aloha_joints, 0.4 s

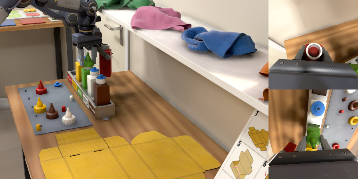R joints -32 64 -16 52 -4 74 102, 589 29 154, -1 0 -100, -97 -23 1, 44. L joints 7 52 9 76 -5 13 -33, 718 154 132, 64 -31 -70, -44 -90 0, 49. Torso joints 571. Base. Camera 161 -1516 678, 35 86 -37, 93 -38 0
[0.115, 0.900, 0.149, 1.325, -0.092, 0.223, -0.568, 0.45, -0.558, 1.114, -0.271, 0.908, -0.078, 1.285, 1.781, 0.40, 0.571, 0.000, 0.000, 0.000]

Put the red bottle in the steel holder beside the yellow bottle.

[-0.327, 0.716, -0.436, 1.660, -0.006, 0.005, -0.094, 0.42, -0.621, 1.142, -0.425, 0.909, 0.060, 1.275, 2.546, 0.31, 0.571, 0.000, 0.000, 0.001]
